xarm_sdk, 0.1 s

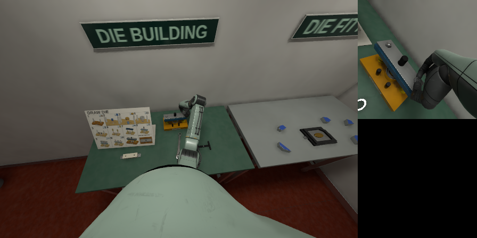R 715 -110 115, -1 0 -100, 91 42 -1, 3, tips 22 40 127, 24 71 130, 8 53 79, -13 50 70. Base. Head -6 52. Camera 105 -7 846, 61 -6 -79, -10 -99 0
arm.set_servo_cartesian([715.3, -110.5, 115.3, -179.6, -0.2, 115.1])
arm.set_gripper_position(20)
arm.move_thumb(21.7, 40.0, 127.1)
arm.move_index(24.4, 70.9, 130.2)
arm.move_middle(8.4, 52.9, 78.5)
arm.move_ring(-13.4, 50.3, 69.7)
base.move(0.0, 0.0, 0.0)
head.move(-5.8, 52.1)

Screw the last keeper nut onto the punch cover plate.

arm.set_servo_cartesian([714.4, -110.5, 112.3, -179.5, -0.3, 115.0])
arm.set_gripper_position(56)
arm.move_thumb(20.7, 37.0, 127.1)
arm.move_index(25.5, 74.7, 130.2)
arm.move_middle(8.4, 52.9, 82.5)
arm.move_ring(-13.4, 49.3, 72.6)
